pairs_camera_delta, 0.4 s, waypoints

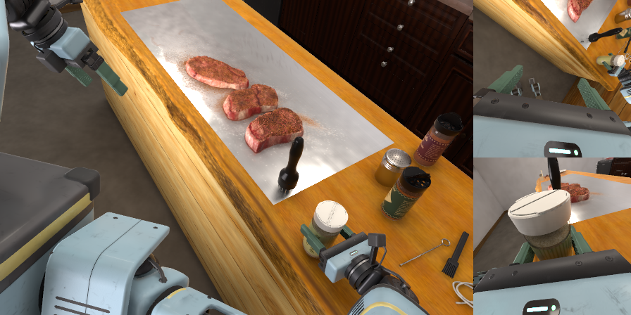R 183 150 774, -46 -54 71, 89 -31 34, 61. L -263 -145 678, 38 51 77, 79 26 -56, 110. Camera 743, 7 -66 -75

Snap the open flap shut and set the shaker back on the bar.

R: position x=+0 y=+2 z=+3 rotation rx=-0.2 ry=+0.1 rz=-0.1 grip=+40 | L: position x=+0 y=+0 z=+0 rotation rx=+0.0 ry=-0.1 rz=+0.1
